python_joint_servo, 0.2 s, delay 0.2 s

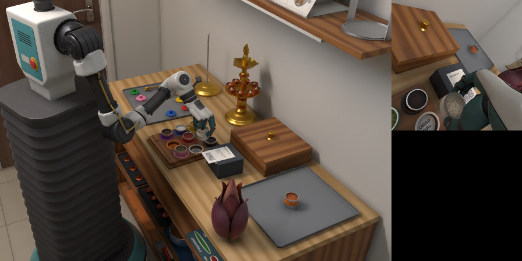R joints 2 14 106 -23 -102 77, 369 -405 924, 0 0 -100, 13 -99 1, 43, tips 15 15 124, 24 73 125, 6 73 125, -10 42 56, -22 41 51. Torso joints 447. Base. Camera -770 -1374 1924, 62 55 -56, 67 -74 2
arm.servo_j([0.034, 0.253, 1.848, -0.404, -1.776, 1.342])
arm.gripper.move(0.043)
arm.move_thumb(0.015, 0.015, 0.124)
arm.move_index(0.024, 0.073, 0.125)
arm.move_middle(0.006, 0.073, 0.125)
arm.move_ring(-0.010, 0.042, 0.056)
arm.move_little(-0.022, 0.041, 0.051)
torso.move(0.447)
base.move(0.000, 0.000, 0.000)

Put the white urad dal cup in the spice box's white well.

arm.servo_j([-0.014, 0.137, 1.814, -0.505, -1.659, 1.314])
arm.gripper.move(0.028)
arm.move_thumb(0.017, 0.038, 0.120)
arm.move_index(0.023, 0.061, 0.123)
arm.move_middle(0.005, 0.061, 0.121)
arm.move_little(-0.021, 0.041, 0.051)
